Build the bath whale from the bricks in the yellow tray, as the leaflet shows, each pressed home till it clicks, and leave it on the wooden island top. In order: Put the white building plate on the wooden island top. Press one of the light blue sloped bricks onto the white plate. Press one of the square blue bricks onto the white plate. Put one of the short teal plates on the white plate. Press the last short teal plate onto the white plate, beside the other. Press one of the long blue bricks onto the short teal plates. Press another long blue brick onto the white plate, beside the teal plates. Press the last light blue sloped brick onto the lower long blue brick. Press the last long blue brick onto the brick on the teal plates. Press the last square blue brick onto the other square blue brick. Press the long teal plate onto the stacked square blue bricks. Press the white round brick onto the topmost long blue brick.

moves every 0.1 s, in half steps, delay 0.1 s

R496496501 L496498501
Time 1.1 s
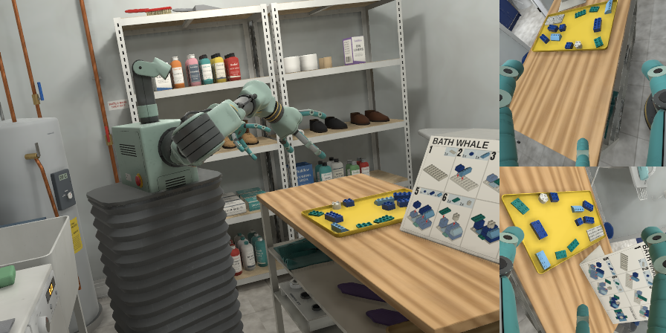C511 R538545576563562546575466444142t500418647i571541647m429541647e466523489 L494560691562560449438497421142t500582647i571459647m429459647e412573745

B501500498
B502501491
R497498499 B504501482
B506502471
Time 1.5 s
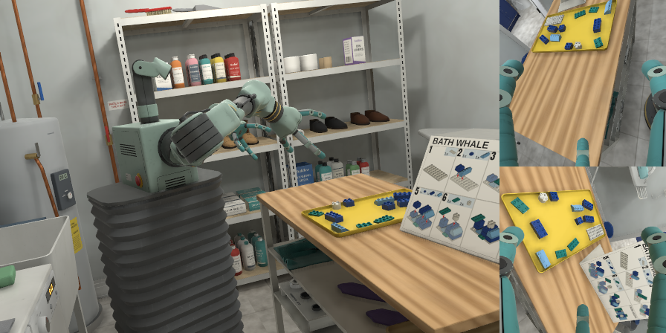C511 R537545574564562545574466442142t500418647i571541647m429541647e464523488 L496560690561560448436497423142t500582647i571459647m429459647e415572745

B508502462
L499498498 B510503453
B512503445
B513504438
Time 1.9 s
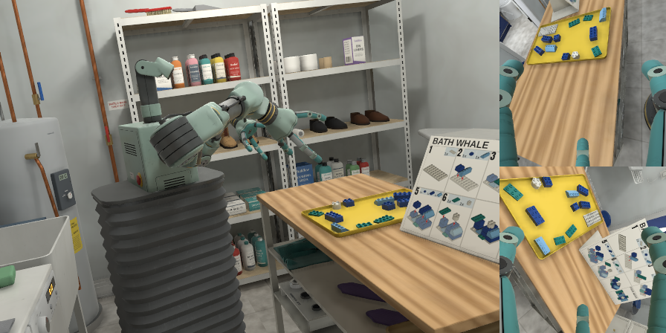C511 R534545563568562538568466435142t500418647i571541647m429541647e455523486 L505561683555560442429497430142t500582647i571459647m429459647e427572746

B515504431
B516505425
B518505419
B518505415
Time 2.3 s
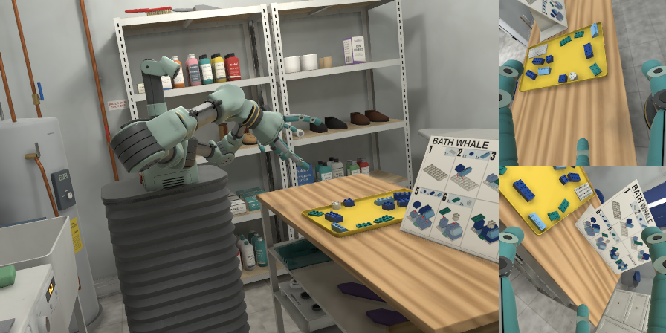C511 R524545542575562522552466422142t500418647i571541647m429541647e428523484 L522561664541560431415497447142t500582647i571459647m429459647e463572743

B519504412
B519505411
B519505410
B519505410
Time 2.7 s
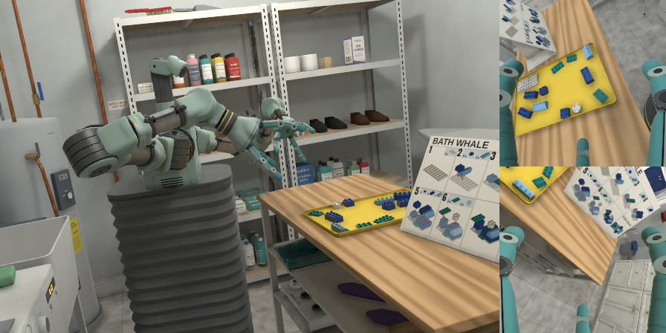C511 R511545523578562506534466412142t500418647i571541647m429541647e408523486 L535561644525560424406497466142t500582647i571459647m429459647e490572735

R497496503 B519504411
B519505414
B518505418
B517505423
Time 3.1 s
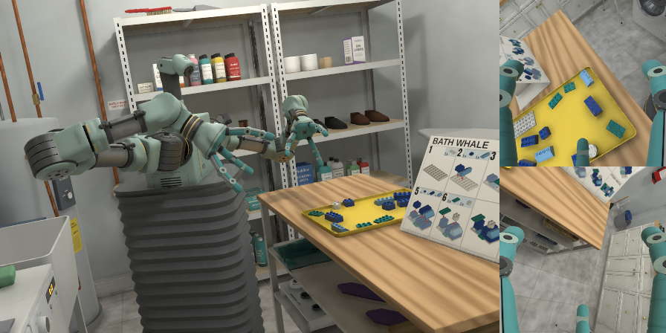C511 R489545505577562485509466406142t500418647i571541647m429541647e376523498 L543561614504560420400497493142t500582647i571459647m429459647e528572712

B516504428
B514504434
B512503441
B510503450
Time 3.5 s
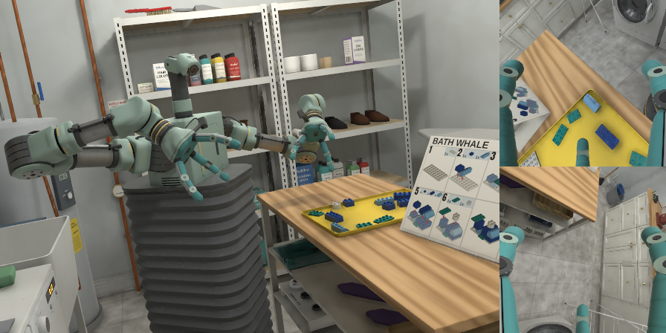C511 R473545497573562472494466406142t500418647i571541647m429541647e362523508 L545561596491560421400497509142t500582647i571459647m429459647e544572696

B509503458
B507503467
B505502477
B503500487
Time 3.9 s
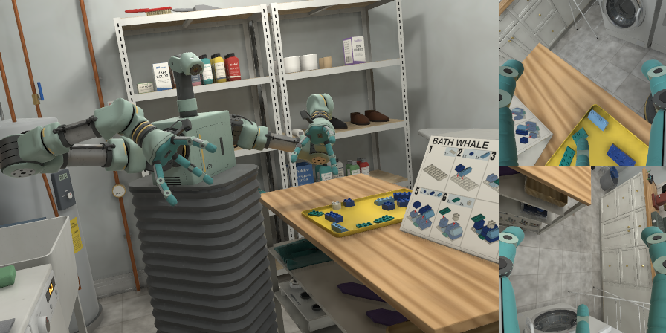C511 R461545494570562464483466408142t500418647i571541647m429541647e351523518 L544560584482560422402497520142t500582647i571459647m429459647e555572682

hold
hold
hold
hold
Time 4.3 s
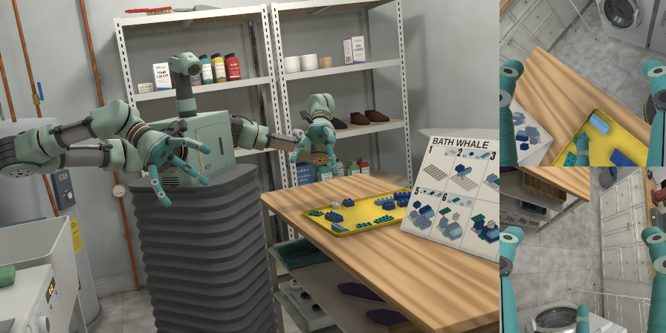C511 R460545492569563464482466408142t500418647i571541647m429541647e350523518 L544560582481560422402497522142t500582647i571459647m429459647e557572679

hold
hold
L512506508503486503500t500492500i493504500m507504500
L528514511509468505500t500488500i489506500m511506500
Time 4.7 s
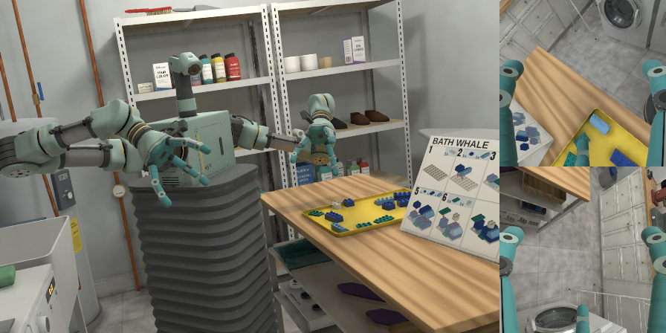C511 R460545492569562464482466408142t500418647i571541647m429541647e350523518 L544560582481560422402497522142t500582647i571459647m429459647e557572679

L548524518514444509500t500489500i490506500m510506500
L565532522520426512500t500491500i491505500m509505500
L576536524521414515500t500494500i490506500m510506500e506482509
L581540526520408518500t500495500i490506500m510506500e507478495
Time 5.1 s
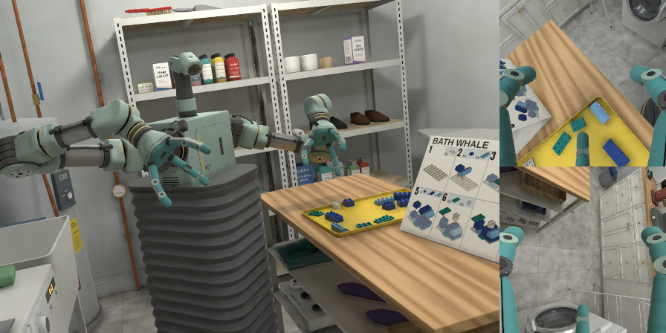C511 R460545492569562464482466408142t500418647i571541647m429541647e350523518 L552564584500566425401492492118t500567647i558467647m442467647e557571681

L585540524519404520500t500495500i491505500m509505500e511472496
L585542524515404522500t500493500i490506500m510506500e516450496
L587540524512402525500t500492500i490506500m510506500e520434501
L587542524508404527500t500492500i490506500m510506500e520428501
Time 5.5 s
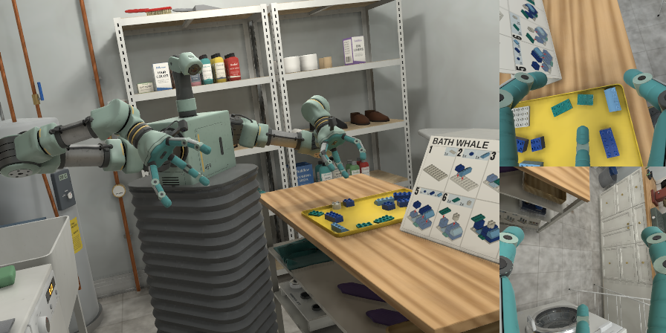C511 R460545492569562464482466408142t500418647i571541647m429541647e350523518 L566571588528575440419484443095t500560647i546474647m454474647e559567681

L588542526505404528500t500492500i496502500m504502500e517428495
L588542526500404528500t500491500i496502500m504502500e515436488
L590542527496402527500t500491500e512442480
L589542525491402527500t500501500e510448481
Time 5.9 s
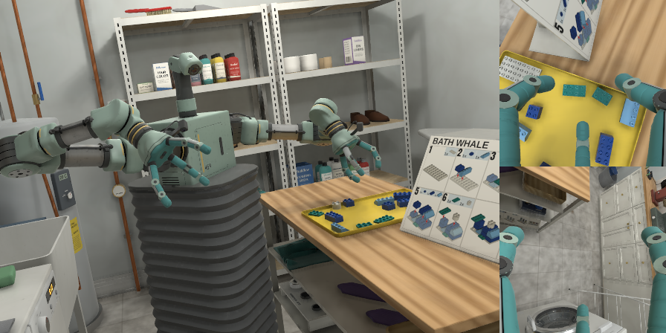C511 R460545492569562464482466408142t500418647i571541647m429541647e350523518 L581578592542582461462477410077t500550647i539477647m461477647e562556681

L589542525487402527500t500495499i489506498m511506498e508458476
L589542525484404524500t500496500i499500500m501500500e506464472
L588542526480404521500t500492499i494504499m506504499e505466474
L590542527479404517500t500498500i505498500m495498500e505470468
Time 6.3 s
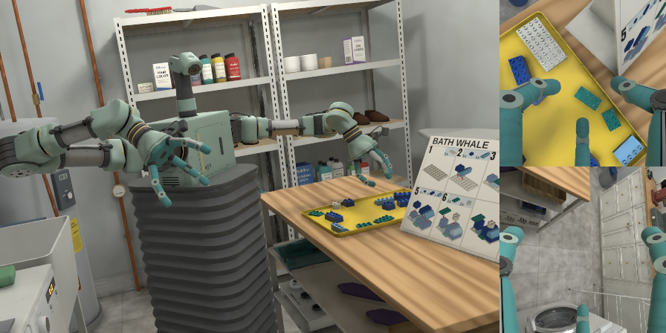C511 R460545492569562464482466408142t500418647i571541647m429541647e350523518 L595585596546586479516469406066t500544647i534480646m466480646e563548678

L590544527475404514500i504498500m496498500e504474466
L590544527472404511500e503480464
L590544527471404507500e503484458
L590542527471404503500e500486457
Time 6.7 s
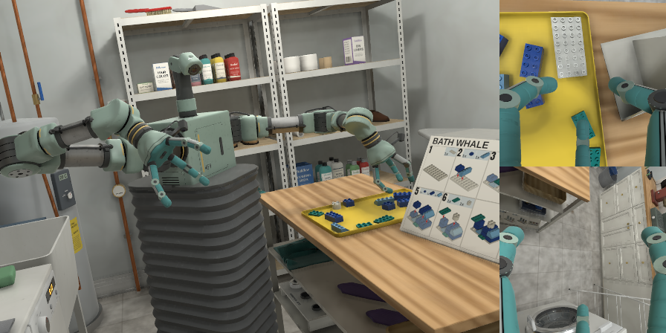C511 R460545492569562463482466408142t500418647i571541647m429541647e350523518 L612594601546588494567460438070t500543647i537479646m463479646e564543672

L588542527471404498500e499494449
L588542527472404494500e497502439
L586542526472406489500e495516433
L582540523476412488500e490520420
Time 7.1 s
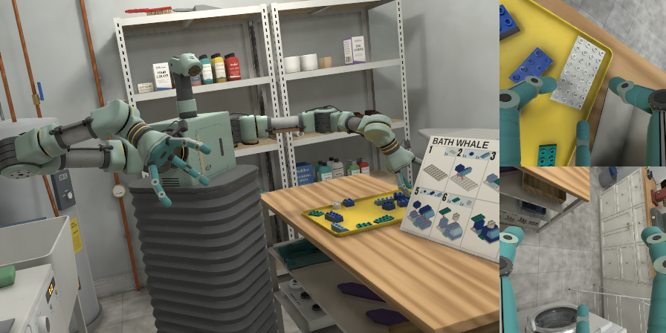C511 R460545492569562464482466408142t500418647i571541647m429541647e351523518 L624599604548588504586454480070t500543647i537478646m463479646e564542666

L568534520480426488500e489520423
L551524514486444491500
L530514510491466493500
hold
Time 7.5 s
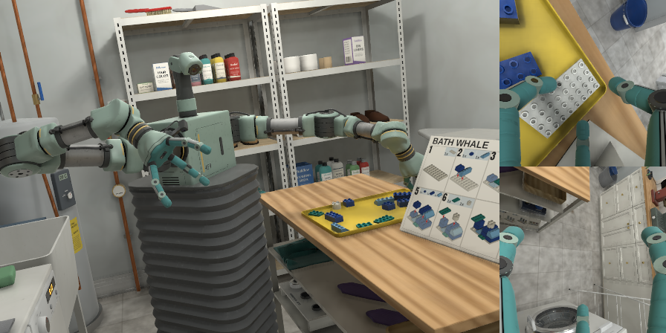C511 R460545492569563464482466408142t500418647i571541647m429541647e350523519 L636605607549586514583449522070t500543647i537478646m463478646e562545653

hold
hold
hold
hold
hold
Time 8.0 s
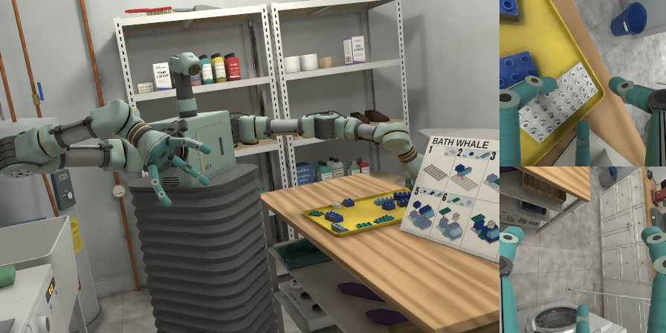C511 R460545492569562464482466408142t500418647i571541647m429541647e350523519 L636605608549586515582448524070t500543647i537478646m463478646e562546652

hold
L498498505
hold
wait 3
L504506483
